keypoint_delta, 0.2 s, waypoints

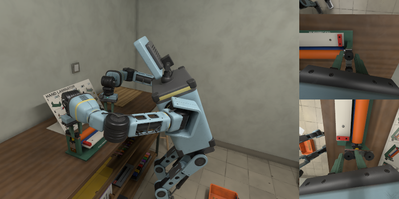R -247 558 1035, 0 100 0, -99 0 11, 34. L -362 558 759, 0 100 0, -59 0 -81, 34. Base. Camera 719, 2 41 91, 100 -5 0

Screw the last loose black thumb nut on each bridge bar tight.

R501500500495500526502500475 L500500500524500490476500510
